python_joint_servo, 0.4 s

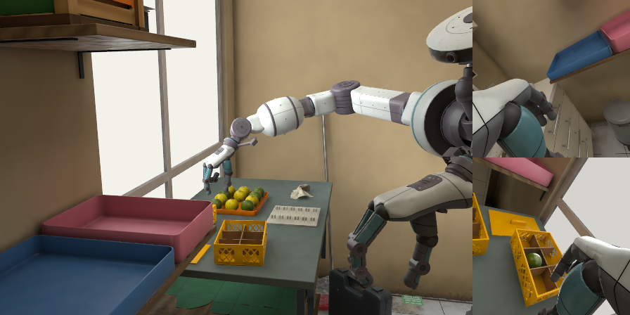R joints -41 109 54 82 120 -39 -32, 785 -553 129, 4 2 -100, 88 47 4, 33, tips 21 21 153, 22 94 155, 9 54 92. L joints 131 106 -93 136 62 -61 45, 536 488 273, 21 3 -98, -97 -13 -21, 59, tips 21 -18 154, 34 -97 155, 9 -98 155. Torso joints 416. Base. Camera 788 1090 574, -5 -98 -19, -100 5 -2
right.servo_j([-0.720, 1.907, 0.949, 1.429, 2.089, -0.675, -0.567])
right.gripper.move(0.033)
right.move_thumb(0.021, 0.021, 0.153)
right.move_index(0.022, 0.094, 0.155)
right.move_middle(0.009, 0.054, 0.092)
left.servo_j([2.292, 1.847, -1.615, 2.381, 1.080, -1.071, 0.778])
left.gripper.move(0.059)
left.move_thumb(0.021, -0.018, 0.154)
left.move_index(0.034, -0.097, 0.155)
left.move_middle(0.009, -0.098, 0.155)
torso.move(0.416)
base.move(0.000, 0.000, 0.000)

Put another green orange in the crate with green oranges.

right.servo_j([-0.690, 1.753, 0.956, 1.422, 2.128, -0.770, -0.738])
right.gripper.move(0.032)
right.move_middle(0.009, 0.054, 0.093)
left.servo_j([2.292, 1.845, -1.615, 2.380, 1.079, -1.072, 0.778])
left.gripper.move(0.060)
left.move_index(0.034, -0.098, 0.155)
